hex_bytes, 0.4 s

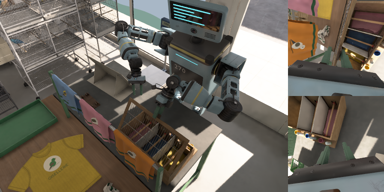R -39 1009 1008, 6 86 -50, -94 22 26, 42. L 73 882 709, -40 82 -41, 57 57 59, 29. Base. Camera 1242, 0 72 70, 100 0 0

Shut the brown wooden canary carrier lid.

8008008008008008009F47FD86E7EC8327F7806BD1800800800
